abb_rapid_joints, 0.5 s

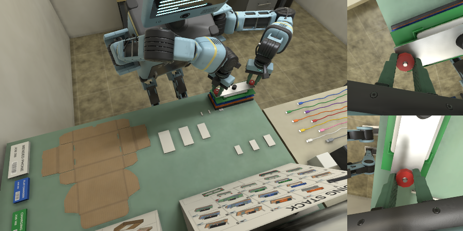R joints 159 -11 -114 98 -50 60 161, 354 112 96, 0 -1 -100, 95 32 0, 27. L joints 125 70 -84 131 -82 97 -160, 381 303 97, 0 0 -100, -67 -75 0, 27. Torso joints 368. Base. Camera 817 -348 867, -47 23 -85, 44 90 0
T_ROB_R: MoveAbsJ [158.8,-10.9,-113.6,98.1,-50.2,60.2,160.7], vmax, fine, tool0;
T_ROB_R: g_MoveTo 27.2;
T_ROB_L: MoveAbsJ [124.6,70.3,-83.8,131.0,-81.6,97.0,-160.5], vmax, fine, tool0;
T_ROB_L: g_MoveTo 27.3;
Set_torso [367.8];
Set_base [0.0,0.0,0.0];

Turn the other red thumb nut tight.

T_ROB_R: MoveAbsJ [159.0,-10.8,-113.8,98.4,-50.4,60.1,160.6], vmax, fine, tool0;
T_ROB_R: g_MoveTo 42.2;
T_ROB_L: MoveAbsJ [124.5,70.3,-83.7,131.0,-81.6,97.1,-159.1], vmax, fine, tool0;
T_ROB_L: g_MoveTo 42.3;
Set_base [0.1,-0.2,0.0];
